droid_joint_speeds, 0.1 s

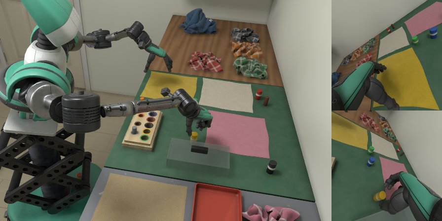R joints -40 125 45 92 120 -40 -15, 611 -257 910, 0 1 -100, 81 58 0, 39, tips 15 20 124, 24 74 125, 6 74 125, -9 40 66, -22 39 59. L joints 71 48 -45 121 49 -98 53, 527 160 938, 0 0 -100, -100 0 0, 96, tips 15 12 123, 21 -106 124, 4 -106 125, -13 -107 122, -28 -104 102. Torso joints 169. Base. Camera 327 -1072 1643, 16 78 -60, 99 -16 5

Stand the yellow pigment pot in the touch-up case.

[-0.11, 0.09, -0.04, -0.08, 0.00, -0.01, -0.02, 0.58, 0.000, 0.000, 0.000, 0.000, 0.000, 0.000, 0.000, 0.000, 0.000, 0.000, 0.000, 0.000, 0.000, 0.000, 0.000, 0.00, 0.00, 0.00, 0.00, 0.00, 0.00, 0.00, 0.00, 0.000, 0.000, 0.000, 0.000, 0.000, 0.000, 0.000, 0.000, 0.000, 0.000, 0.000, 0.000, 0.000, 0.000, 0.000, 0.000, 0.000, 0.000, 0.00]
